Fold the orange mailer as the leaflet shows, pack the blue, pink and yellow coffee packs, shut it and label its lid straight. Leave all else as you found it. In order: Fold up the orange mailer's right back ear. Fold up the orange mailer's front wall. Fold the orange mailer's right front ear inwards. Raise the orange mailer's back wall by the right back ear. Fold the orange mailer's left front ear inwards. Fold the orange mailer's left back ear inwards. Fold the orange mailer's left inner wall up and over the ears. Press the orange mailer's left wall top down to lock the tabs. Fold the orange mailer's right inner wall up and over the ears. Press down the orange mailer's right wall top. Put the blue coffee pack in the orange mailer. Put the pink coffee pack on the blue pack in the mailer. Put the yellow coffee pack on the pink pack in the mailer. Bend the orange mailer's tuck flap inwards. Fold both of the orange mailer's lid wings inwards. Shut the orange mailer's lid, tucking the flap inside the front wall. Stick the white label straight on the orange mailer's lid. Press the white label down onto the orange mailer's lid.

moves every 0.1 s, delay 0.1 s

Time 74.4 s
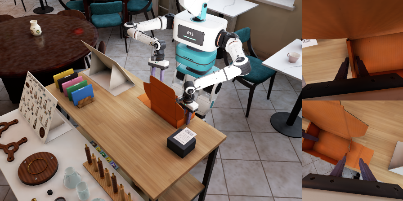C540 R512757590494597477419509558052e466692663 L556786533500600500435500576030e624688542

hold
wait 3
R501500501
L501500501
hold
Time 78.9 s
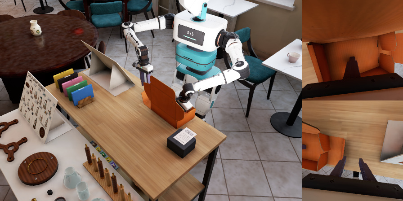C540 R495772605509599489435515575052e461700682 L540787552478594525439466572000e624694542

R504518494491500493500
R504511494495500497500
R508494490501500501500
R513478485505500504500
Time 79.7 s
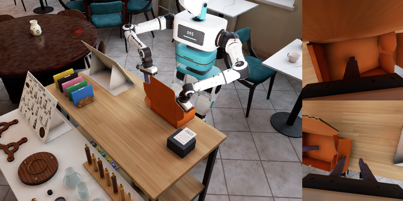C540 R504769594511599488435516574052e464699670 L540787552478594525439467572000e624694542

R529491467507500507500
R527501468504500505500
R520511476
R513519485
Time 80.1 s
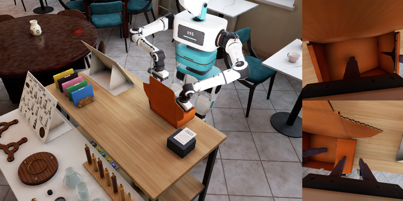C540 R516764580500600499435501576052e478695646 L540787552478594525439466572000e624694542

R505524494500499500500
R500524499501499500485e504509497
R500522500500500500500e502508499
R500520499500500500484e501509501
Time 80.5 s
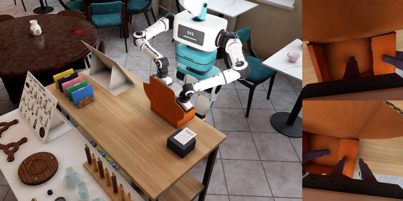C540 R519773576500600500434500575052e483699641 L540787552478594525439466572000e624694542

R499521500e502510500
R498522501e502510500
R498520501
R498517501500500501488
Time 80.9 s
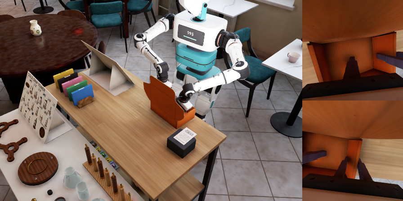C540 R520782576500600500434500575036e484703641 L540787552478594525439466572000e624695542

R497510502
R496508505500500500490
R494507506501500500490
R494507506502500501490
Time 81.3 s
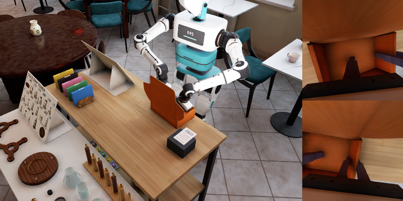C540 R519784576501600498434502575025e483705642 L540787552477594525439466572000e624695542

R495506506503500502490
R496505504502500502490
R497504503502499501492
R498504502502499501494
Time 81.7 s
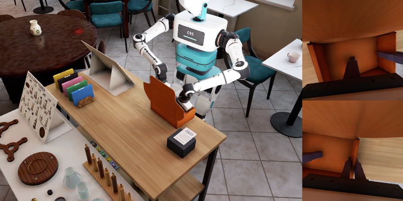C540 R518784578501600498435502576013e482705644 L540787552478594525439466572000e624695542

R499503500501500501495
R499502500
hold
hold
R499502500500499500505 L500492501500502502500
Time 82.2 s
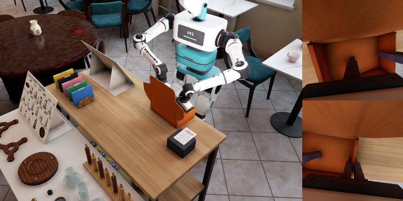C540 R518785578500600500435500576009e482705643 L540787552478594525439466572000e624695542

L500480501497505505500
L503474501492511512500
R499502500500500500500 L507476504488517519500
L508478506486520523500
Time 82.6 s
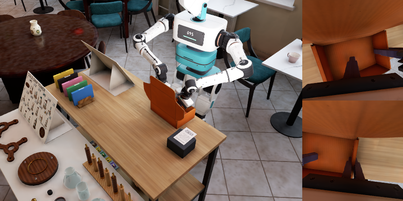C540 R518785578500600500434500575009e482705643 L540780552471593522449466579000e631692541

L506479509485521523500
L501479516485520523500
L495479524486520522500e532503510
L485483537488518520500e512501504
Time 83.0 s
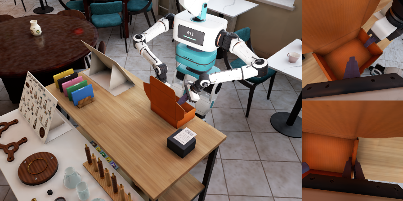C540 R518785578500600500434500575009e482705643 L543768558442580514492477597000e655693546

L475487548489516518500e495507499
L471488554490515516500e485515495
R500503500 L473489552491514515500e481519495
R500506500 L480498536494508510500e482521497
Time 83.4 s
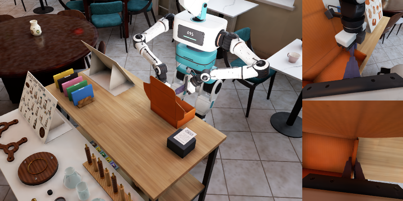C540 R518785578500600500434500575009e482705643 L534763577428567518517493598000e652696545

R500509500 L489507517498502504500
R500513500 L495512505
R500517499 L499513499
R500519499 L501513497
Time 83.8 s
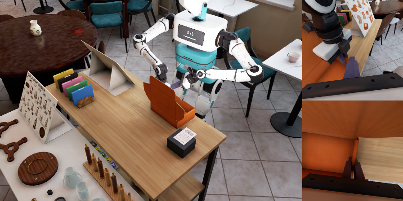C540 R518785578500600500435500576009e482705643 L528764587424562519525500597000e646703544

R500519500501501500505 L502512495
L503514494
R500513501501500500521 L503517493
R500506501 L503517493
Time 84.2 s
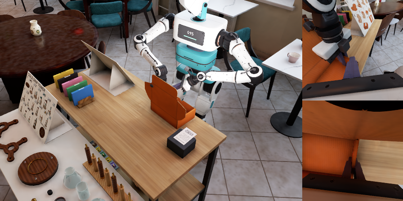C540 R517787578499600500435499576018e483706643 L529767587422559520526501597000e648705545

R505500495 L503517494
R505499496
hold
hold
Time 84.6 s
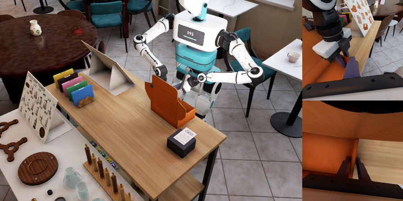C540 R518787578500600500434500576030e483706643 L529767587421558521526500597000e648706545

hold
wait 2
R499500499
R499500498
R499501498
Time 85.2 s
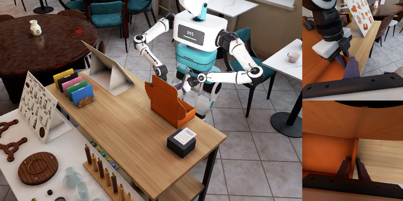C540 R518787578500600500435500576030e483706643 L529767587421558521526500597000e648706545

hold
hold
hold
R499489499 L500507497
R499476499e497485499 L498497499
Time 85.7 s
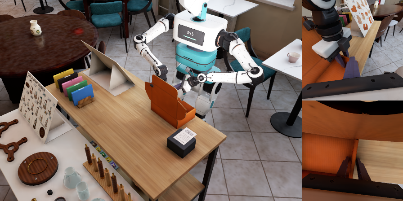C540 R518787578500600500435500576030e483706643 L529767587421558521526500597000e648706545

R499467499e496481500 L499488499
R500464501e496481501 L501482497
R500464500e497482501 L506484490
R500468500e499483499 L509488483
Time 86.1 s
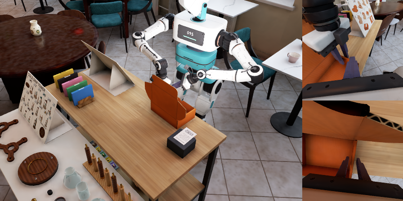C540 R518773578500600500435500576030e481699643 L529762586423561520525500597000e647702545

R500479500 L510491481
R500491500 L509492483
L506494489
R501500500 L503497494
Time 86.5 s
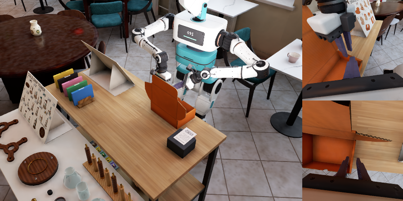C540 R518764578500600500435500576030e481694643 L533758579424561519525500597000e654695546

hold
hold
hold
hold
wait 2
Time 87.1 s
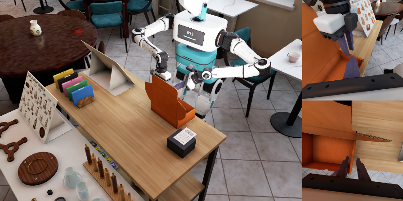C540 R518764578500600500435500576030e481694643 L533757577424561520525500597000e655694546

hold
R501490501
R501481501
R500479500
R499482500
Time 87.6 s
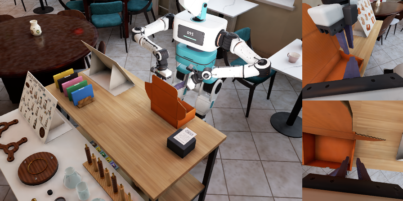C540 R518758578500600500435500576030e481692643 L533757577424561520525500597000e655694546

R500488500
R500494500
hold
hold
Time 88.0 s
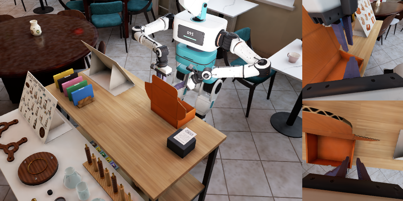C540 R518754578500600500435500576030e481689643 L533757577424561520525500597000e655694546

hold
B500500501
B500500506
B500500514
B500500521
L501500500 B500500528
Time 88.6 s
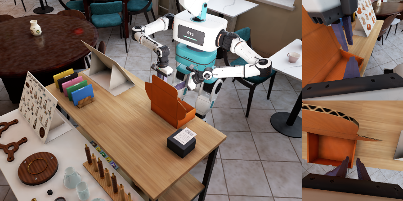C540 R520754576500600500433500574030e481689641 L535757576423562518523500597000e657694548

B500500534
B500500541
R501500499 B500500547
B500500552
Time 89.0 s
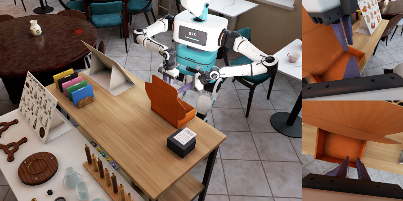C540 R530754570500600500426500567030e485689630 L545757571422562510513500599000e669694555

L501500500 B500500557
B500500563
B500500568
B500500571
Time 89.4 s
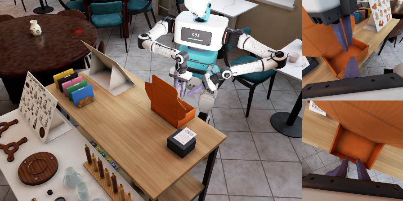C540 R548754560500600500415500553030e493689612 L563757565421562496495500600000e688694571

B500500574
L500500500 B500500577
B500500580
B500500581
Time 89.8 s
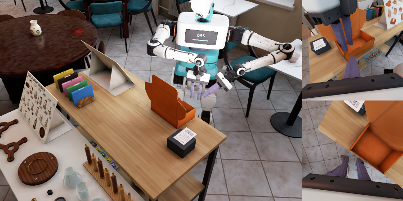C540 R573754554500600500405500532030e509689591 L587757561424561478473500596000e707694596

B500500582
L500500500 B500500582
B500500582
B500500582
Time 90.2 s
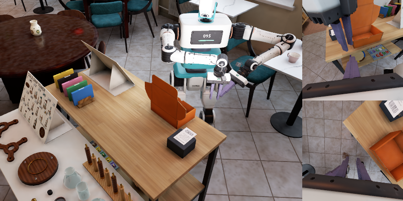C540 R603754553500600500400500508030e530689573 L614757564432561460449500586000e722694627

B500500580
B500500578
B500500575
B500500572
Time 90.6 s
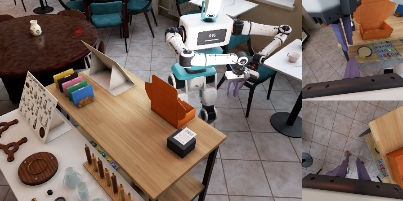C540 R630754560500600500401500483030e556689561 L639757573444561444430500571000e728694661

B500500568
B500500564
B500500559
B500500554
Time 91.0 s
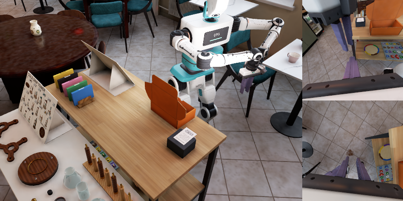C540 R652754571500600500407500462030e579689556 L658757585457561434416500555000e726694690

B500500548
B500500542
L499500499 B500500536
B500500530
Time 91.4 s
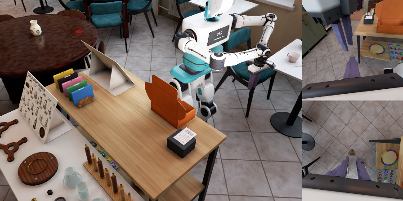C540 R666754581500600500414500449030e596689556 L670757597467561428409500541000e721694711

B500500523
R499500499 B500500515
L500501499 B500500508
B497500503
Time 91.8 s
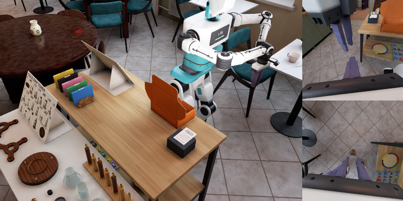C540 R672754587500600500418500443030e604689557 L674757602473561426406500534000e718694720

B489500500
B476500499
B463500500
B452500501
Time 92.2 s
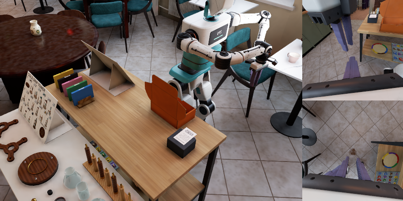C540 R669754590500600500418500442030e601689560 L671757606473562426406500534000e714694724

B444500500
B440500500
B439500500
B441500500
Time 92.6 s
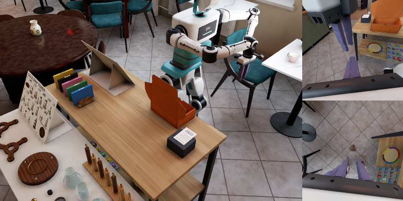C540 R653754608500600500418500442030e584689577 L655757623473561426406500534000e698694741

L500500500 B446500500
B455500500
B465500500
B478500500
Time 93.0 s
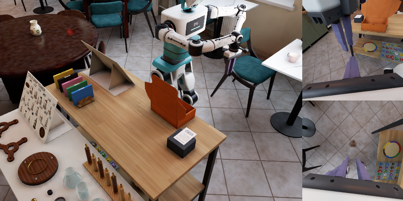C540 R635753627500600499418500442030e565689597 L637757642473561426406500534000e678694761

B491500500
B499500496
B501500487
B501500477
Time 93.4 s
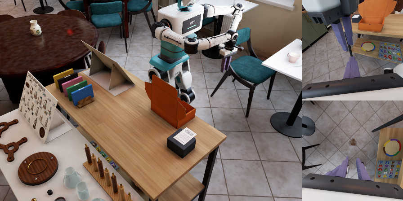C540 R632754629500600499418500443030e563689599 L634757644473561426406500534000e677694762

B501500468
R499500499 B501500459
R499500499500501500500 L500500499 B501500450
L499500499500501500500 B501500443
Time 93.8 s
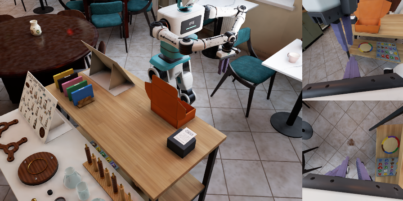C540 R624754621500600500413500451030e553689597 L628757636466561429410500543000e682694749

B502500437
B502500431
B502500426
R499500500 B502499423
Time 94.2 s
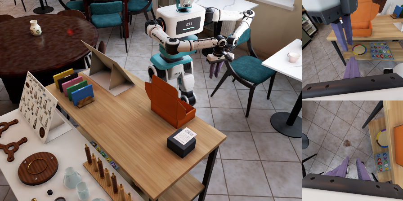C540 R606754608500600500405500469030e532689598 L612757622452561437420500560000e687693722

B503499422
B503500421
B502500421
B502500423
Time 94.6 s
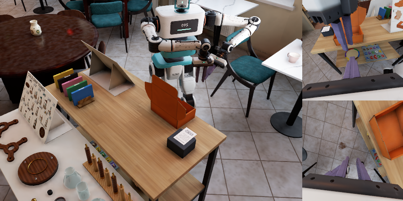C540 R580754596500600500400500493030e506689605 L590757608439562450437500578000e687693688

B502500427
B503500431
B502500436
B502500442
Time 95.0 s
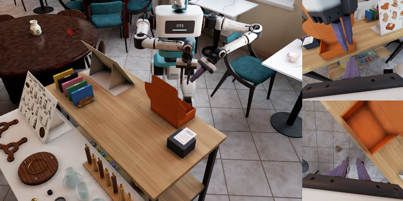C540 R554754592500600500401500515030e484689617 L567757601429562466456500590000e679693656

B502500449
R501500500 B501500457
B501500466
R501500500 B501500476
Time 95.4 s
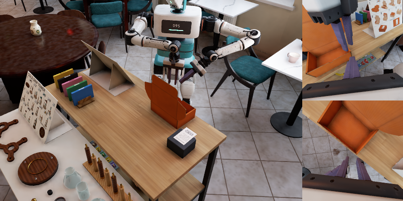C540 R535754592500600500405500532030e468689630 L548757599424562478473500596000e667693633

L501500500 B501500485
R501500500 L502500500500499500500
R501500500
hold
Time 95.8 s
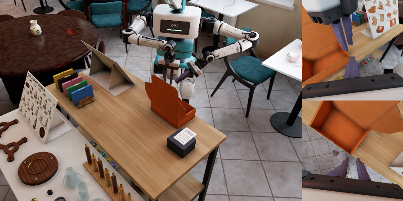C540 R530754592500600500407500536030e466689632 L544757599424562481476500597000e665694630

hold
hold
R499471500500500500512 L492475491508495497540
R495444500 L485449483516489495540
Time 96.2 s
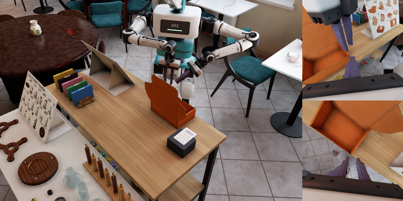C540 R531753592499600500407499536030e467689631 L544756599424563481474498597000e666694630

R476446500499502500500 L481439483518488493540
R455464500499505501500 L481440484518488493540e470463478
R441482499499506501500 L481440483518488494540e466461481
R434494500499507501500 L481440483518488494540
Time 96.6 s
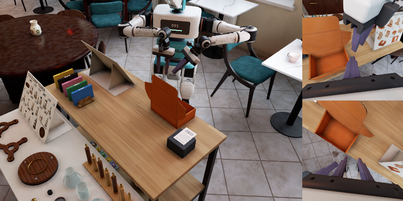C540 R517732592499600498408500540042e460680635 L536729591434574486455477586000e655680621

R432499500499507501500e456501526 L481440484518488494540
R432501500499507502500e460501528 L481440484518487494540
R433501499499506502500e465500529 L482441484518488494540
R435500499499506502500e469502529 L483443484517488494540
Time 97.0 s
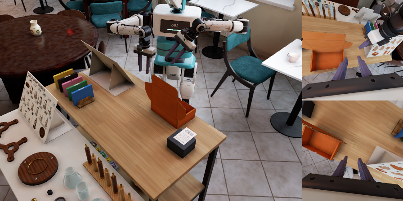C540 R487732592497600496413500549042e440680646 L528703584443582497438460567050e637664615

R434499499499507502500 L484449485515489494540
R433500500499507502500 L486455487513491495540
R432501500498507502500 L491468491509493497529
R432500499498507502500 L495480494505495498500
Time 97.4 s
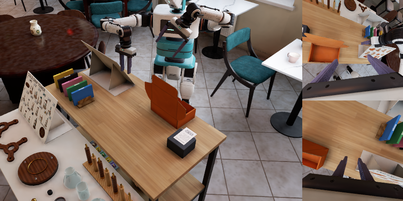C540 R458732592495600494419499558042e428682659 L521681578450586508426453547128e613653614

R433499499498507502500e486501522 L498490495503497499500
R433500499498507502500e489498519 L499495496
R432500499498507502500
R433500499498507502500 L500500499
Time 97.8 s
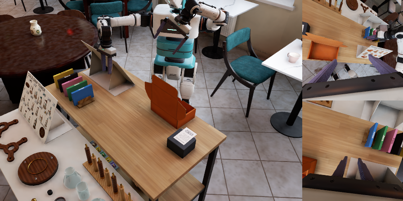C540 R428732592493599492425500566042e422683668 L520677577451587510423452543128e604651615

R435508499498506502500
R441517499498506502500
R462530499
R485539499
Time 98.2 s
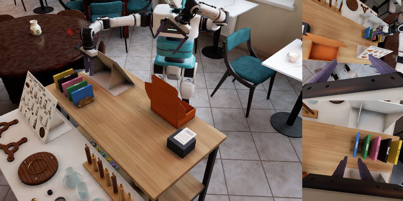C540 R401737592490599491432500573042e420684671 L520677577451587510423452543128e604651615

R497535499
R500524499e499505502
R500513499
R500505499
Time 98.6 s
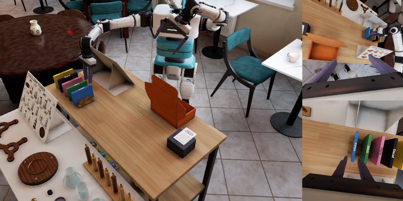C540 R399750592490599491432500573042e419689672 L520677577451587510423452543128e604651615

hold
R500501500500501500500
hold
R501500500500500500500
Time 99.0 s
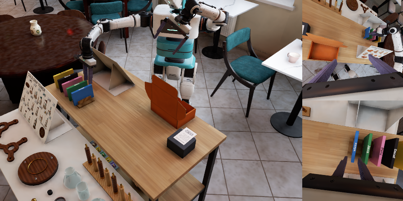C540 R399751592489599490432500574042e419690672 L520677577451587510423452543128e604651615

hold
R500501500
R497512500500501500500
R495525500500502500500
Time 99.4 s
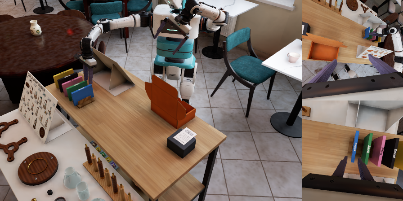C540 R399752591489599490432500574042e419690672 L520677577451587510423452543128e604651615

R495531499
R496530498500501500460
R498521498500500500460
R499511499500500500460
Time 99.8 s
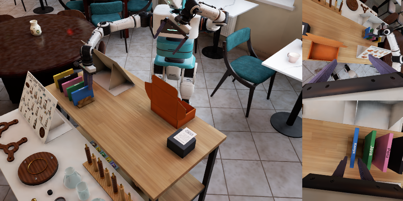C540 R397764591489599491434500575042e420694671 L520677577451587510423452543128e604651615

R500504499
R500501499499500500466
R500500500
hold
